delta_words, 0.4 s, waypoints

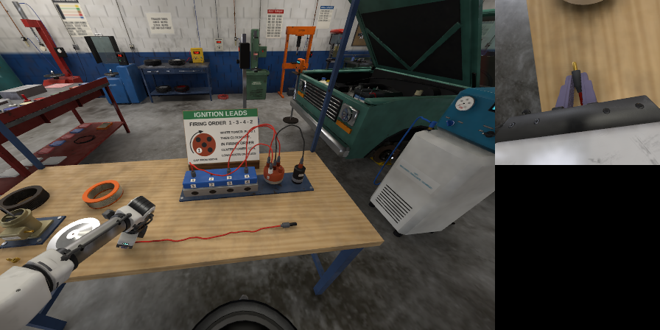R -464 622 314, -55 83 -7, -14 -2 99, 14. Base. Camera 655, 0 62 79, 100 0 0

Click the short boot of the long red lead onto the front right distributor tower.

R right 70 up 77 away 11 tipaway 9 ccw 7 tipright 10 close 14 B500500500
